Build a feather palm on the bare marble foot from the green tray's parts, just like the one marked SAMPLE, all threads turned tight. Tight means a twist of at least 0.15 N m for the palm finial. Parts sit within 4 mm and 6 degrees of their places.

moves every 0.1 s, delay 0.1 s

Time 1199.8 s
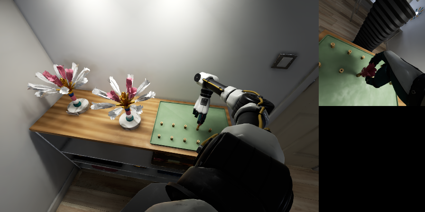C546 R567656375500600500461500408040t515520624i524575625m506575625r490540566l479539560e581583324 E454546

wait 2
Rt500504500i500496500m500496500
hold
Ri500496500m500496500
Rt500503500i500496500m500496500
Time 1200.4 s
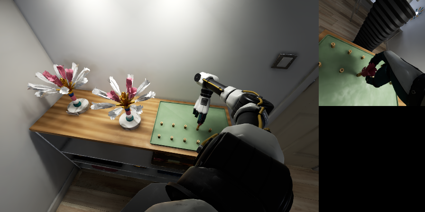C546 R567656375500600500461500408033t515523624i524571625m506571625r490540566l479539560e581583324 E454546

Rt500503500i500496500m500496500
Ri500496500m500496500
Rt500503500i500496500m500496500
Rt500503500i500496500m500496500
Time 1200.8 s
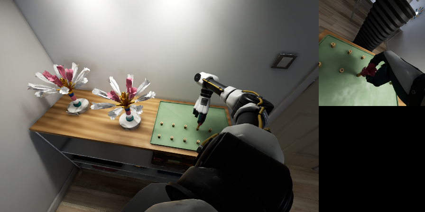C546 R567656375500600500461500408025t515526624i524566625m506566625r490540566l479539560e581583324 E454546

Ri500495500m500496500
Rt500498500i500501500m500496500
Ri500501500m500496500
Rm500496500
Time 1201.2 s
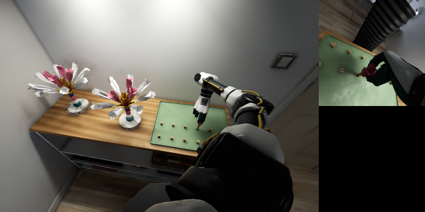C546 R567656375500600500461500408023t515526624i524565626m506562625r490540566l479539560e581583324 E454546

Rt501502500i500498500m500500499
Rt501507499i499496499m500499499r500500498l500500499
Rt501508499r500500497l501500497
Ri499496499m500498499
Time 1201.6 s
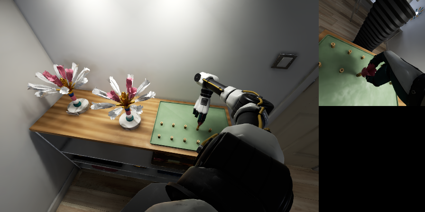C546 R567656375500600500461500408021t515527624i523565625m506561625r490540565l479539559e581583324 E454546

R499496498t500507499m500497499r500500497
R499494498t500508498i500495499m500496499r500500497l501500497
R499490498
R499485499t501510498i499493499m500495499r500500497
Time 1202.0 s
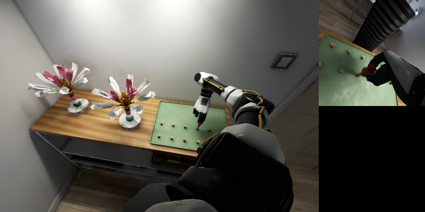C546 R567655375500600500461500408020t515528624i524564625m506561625r490540562l479539556e582581324 E454546

R497480500500501499500i499493498r500500497l500500498
R493476501500503499500m500495498l500500498
R486475504500507498500t501511497r500501497l500501498
R478476508501512497500
